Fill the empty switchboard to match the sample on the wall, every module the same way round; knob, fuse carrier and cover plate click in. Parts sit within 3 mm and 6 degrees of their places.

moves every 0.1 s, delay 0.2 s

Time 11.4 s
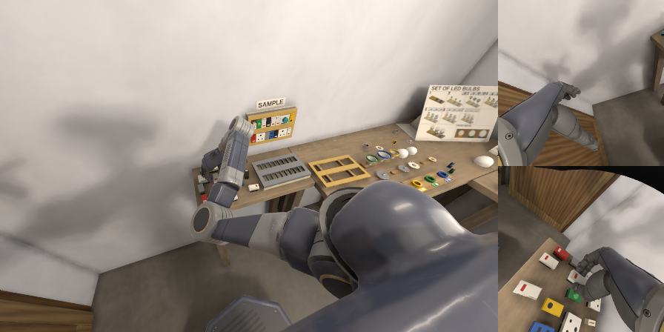C545 R470625363497599513405501468017t515531624i523564625m506563625r490542556l478541552e480598299 L385567257500600500557500418096t515512623i521394624m504394625r487393622l472396602e387559172 E465545

R548498522502499498500e509475531
R549497523502499498500e516480533
R549498524502499497500e521484533
R549498523502499497500e525489531
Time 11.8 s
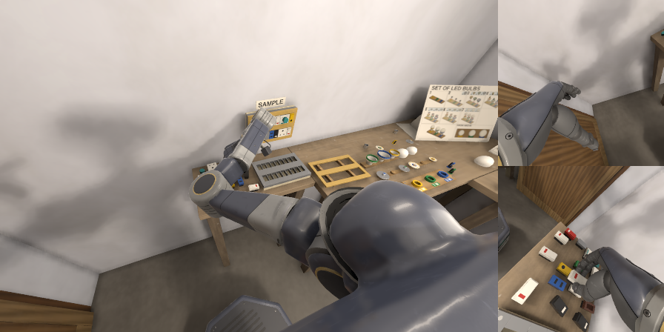C545 R490623373499599515406505466017t515531624i523564625m506563625r490542556l478541552e480584311 L384567257500600500557500418096t515512623i521394624m504394625r487393622l472396602e387559171 E465545

R548498523502499498500e528492529
R548498523502499498500e529487528
R547498522503499498500e531486527
R544498521503499498500e532493522
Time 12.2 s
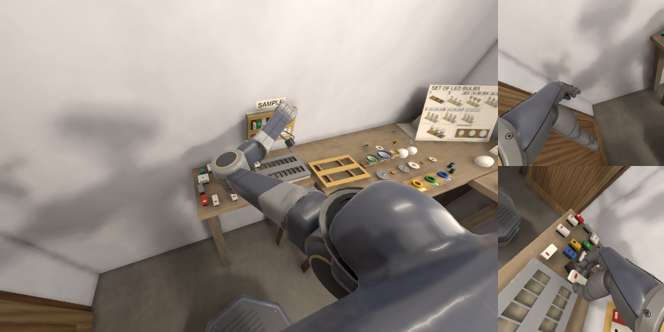C545 R512622384503598518407509465017t515531624i523564625m506563625r490542556l478541552e491578325 L384567257500600500557500418096t515512623i521394624m504394625r487393622l472396602e387559171 E465545

R539500518502499498500e531497518
R531504514e527500513
R519510508501500499500e516504506
R508515503e507506502
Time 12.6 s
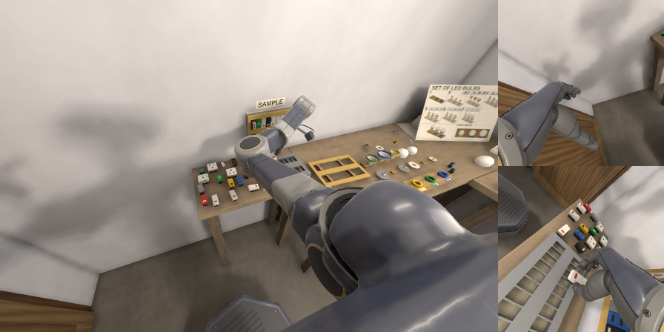C545 R530622393505598521408512464017t515531624i523564625m506563625r490542556l478541552e505574335 L384567257500600500557500418096t515512623i521394624m504394625r487393622l472396602e387559171 E465545

R502514500
R501510499
hold
hold
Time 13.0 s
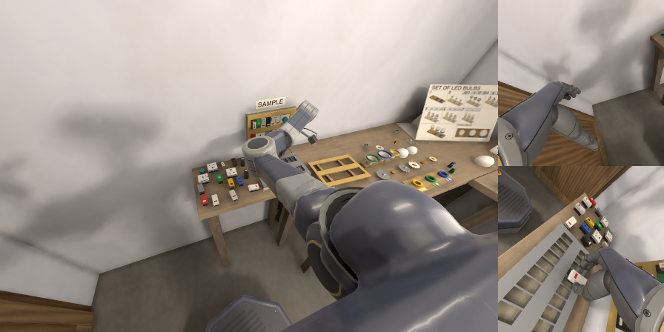C545 R533628394505598522408513464017t515531624i523564625m506563625r490542556l478541552e510576337 L384567257500600500557500418096t515512623i521394624m504394625r487393622l472396602e387559171 E465545

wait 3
R500500499
hold
R500500499
R500499499
hold
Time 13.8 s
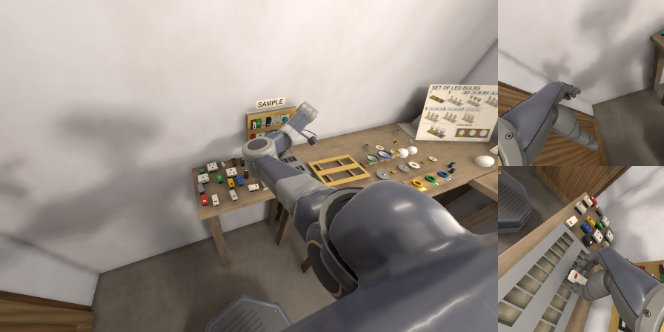C545 R533629394505597522408513464017t515531624i523564625m506563625r490542556l478541552e510577337 L384567257500600500557500418096t515512623i521394624m504394625r487393622l472396602e387559171 E465545

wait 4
R501502500
R501504501
R501504501
R501502499
R501501497
